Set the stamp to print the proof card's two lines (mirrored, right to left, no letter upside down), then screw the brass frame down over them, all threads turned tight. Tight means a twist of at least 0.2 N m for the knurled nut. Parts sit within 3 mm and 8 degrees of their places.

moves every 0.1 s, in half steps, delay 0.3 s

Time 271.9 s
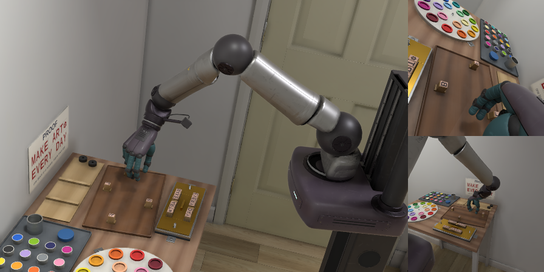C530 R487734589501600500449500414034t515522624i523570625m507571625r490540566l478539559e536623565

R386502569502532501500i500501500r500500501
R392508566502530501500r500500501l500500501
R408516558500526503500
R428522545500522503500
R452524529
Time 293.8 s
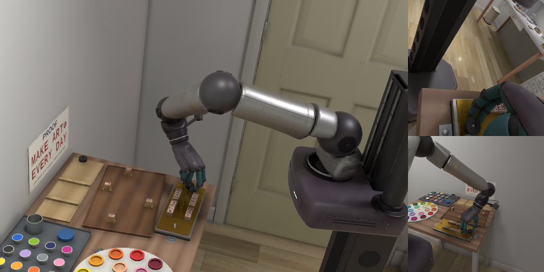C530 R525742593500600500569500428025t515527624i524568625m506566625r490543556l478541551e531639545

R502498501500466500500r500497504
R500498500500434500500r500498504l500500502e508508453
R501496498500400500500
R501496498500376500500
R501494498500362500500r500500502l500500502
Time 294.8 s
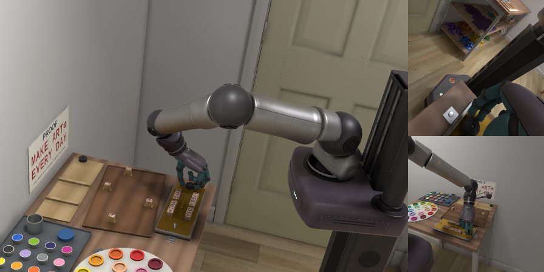C530 R525741593500600500599501517028t515525624i524568625m506568625r490539565l478540558e536638527

R503496500501356498500
R503498500500356500500
R504498501502356501500
R504498501502354501500
R506498502502354501500
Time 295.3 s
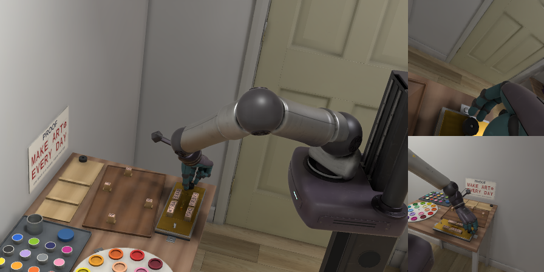C530 R525740592500600500546500589028t515525624i524568625m506568625r490540566l479539559e550630510

R504498501502354501500e466444620
R503498500499356502500
R502498497499356502500e449488635
R504500495496356502500t499500500
R505500496496356502500e452520625
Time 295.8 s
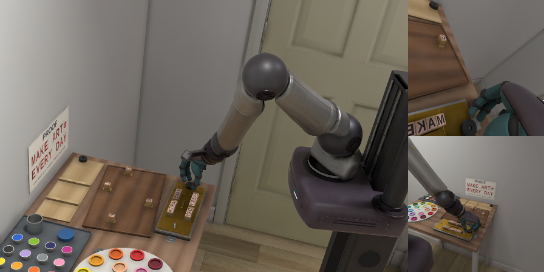C530 R525740593501600501440500580029t516525624i524568625m506568625r490540566l479539559e551616523

R506500499497356500500
R507498500497356500500e464536593
R508498503497354500500
R508498503497354498500
R506498505497356498500e471550538
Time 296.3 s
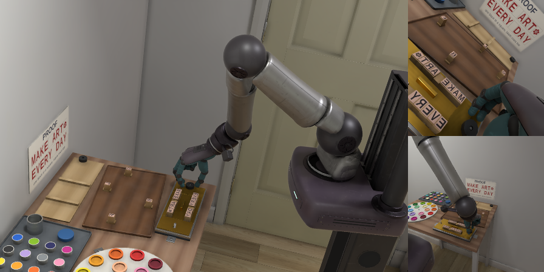C530 R524740593500600502400500491029t515524624i524568625m506568625r490540566l479539559e541616548

R505498506498356499500e471552518
R504500505498356499500
R502500504500356497500
R502500501500356497500
R502500501500356497500
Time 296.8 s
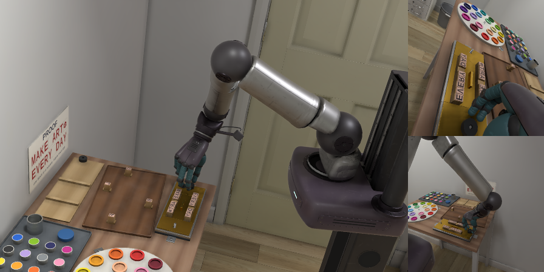C530 R525740593499600501456500410029t515524624i524568625m506568625r490540566l479539559e535624558

R502500501500358500500
R500502500500358500500
R500504500500358500500
R501504498501356498500
R501504498501356498500
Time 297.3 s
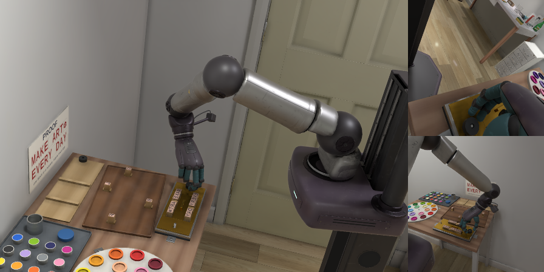C530 R525740593499600500553501415029t515524624i524568625m506568625r490540566l479539559e532633553

R500502497501368498500t500505500i499496500m501496500e529508393
R500502497501390498500e530522392
R501500498501422498500m500496500e527526409
R502500501t500504500i500501500m500496500
R500500503502482501500t500504500m500501500
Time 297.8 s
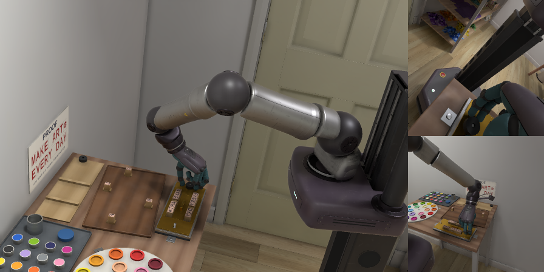C530 R525741593499600500599500489027t515525624i524567625m506567625r490540566l479539559e535634536

Rt500501500i500499500m500499500
Rt501507498i499495499m500497499r500500498l500501499
R503500502500500500500t501512496i499492498m500493498r500500497l501500497
R503500502500504500500t501515495i499491498m500492497r500500497l501500497
R502500504500522500500r500500497l501500497
